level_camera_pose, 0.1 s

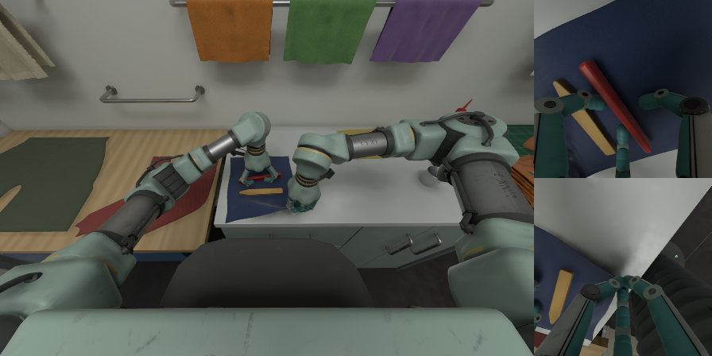R 101 506 278, 0 100 0, 1 0 -100, 0, tips 0 -6 148, 6 3 149, -9 5 150. L -33 542 421, 1 100 -1, -18 1 98, 47, tips 0 32 133, 27 -16 132, -27 -16 133. Base. Head 0 52. Camera 969, 0 79 62, 100 0 0
R525626319500600500501500400000t500500500i500500500m500500500 L492636355501600499482501598047t500500500i500500500m500500500 B500500500 E500500

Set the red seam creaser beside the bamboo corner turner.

R525626319500600500501500400024t500520487i474485480m528484480 Lt500500501
